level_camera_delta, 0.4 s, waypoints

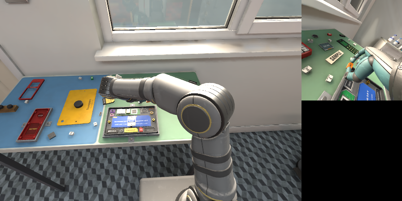R -7 485 436, 12 94 32, 98 -17 11, 10, tips 15 23 91, 15 53 92, 5 37 56. Base. Head -3 48. Camera 1327, 0 74 67, 100 0 0

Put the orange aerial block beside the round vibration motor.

R512515475499507497490t500502498i501496498m500500499 E499500
